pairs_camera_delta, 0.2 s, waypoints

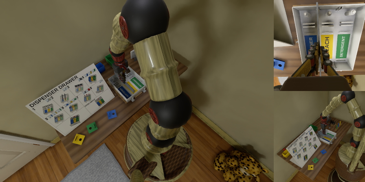R -99 -83 906, 3 53 85, 74 -58 33, 3. Base. Camera 857, 0 -49 -87

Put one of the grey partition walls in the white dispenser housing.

position x=+1 y=+3 z=+2 rotation rx=+1.0 ry=-0.4 rz=+0.2 grip=-3 | base forward=+0 left=+0 turn_left=+0.0
